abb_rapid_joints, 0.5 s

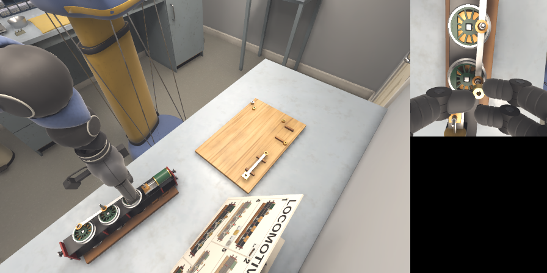R joints 91 88 -109 107 -73 -4 -46, 514 -683 119, -2 3 -100, -90 44 3, 3, tips 0 -15 159, 15 13 161, -15 6 158. Torso joints 919. Camera 819 -808 633, -27 55 -79, 92 39 -3
MoveAbsJ [90.8,87.7,-109.1,106.9,-73.1,-3.7,-45.7], vmax, fine, tool0;
g_MoveTo 2.6;
Set_thumb [0.0,-15.2,158.7];
Set_index [15.2,13.4,160.5];
Set_middle [-15.2,6.4,157.9];
Set_torso [919.0];

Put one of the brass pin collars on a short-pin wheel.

MoveAbsJ [89.8,88.0,-109.5,107.2,-70.8,-5.1,-46.0], vmax, fine, tool0;
g_MoveTo 0.0;
Set_thumb [0.0,-10.3,156.3];
Set_index [15.2,5.4,156.5];
Set_middle [-15.2,6.6,158.2];
